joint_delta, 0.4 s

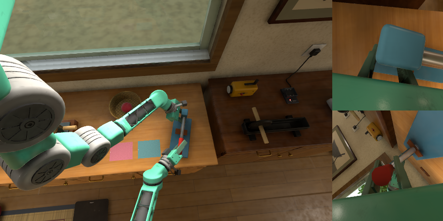R joints -64 6 -6 64 -102 -31 59, 352 244 886, 77 59 -25, -41 15 -90, 28. L joints 39 -27 40 57 58 -67 119, 405 393 821, 57 -24 -79, -38 -92 0, 40. Torso joints 565. Base. Camera 215 60 1687, 10 43 -90, 97 -23 0

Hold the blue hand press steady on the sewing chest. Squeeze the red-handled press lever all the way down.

R501496500503491500508532 L502495504505501495502536 B500500500
